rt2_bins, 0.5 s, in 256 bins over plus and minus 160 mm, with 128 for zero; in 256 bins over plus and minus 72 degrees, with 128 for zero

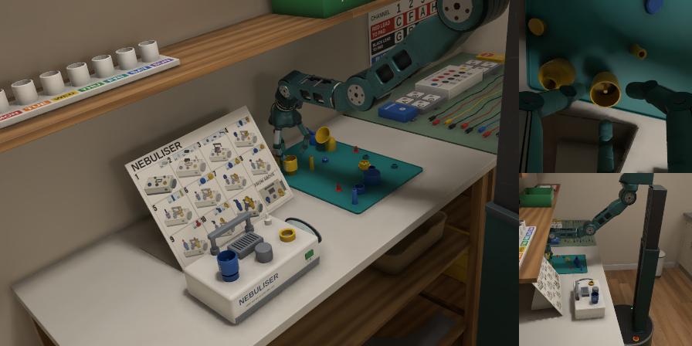R 662 90 85, 0 0 -100, -100 7 0, 55, tips 0 -36 152, 31 18 152, -31 18 152. Base. Camera -641 886 827, 78 -41 -47, -52 -84 -13

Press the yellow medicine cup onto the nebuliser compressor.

0 129 128 121 128 128 128 159 128 128 128 128 128 128 128 128 128 128 128 128
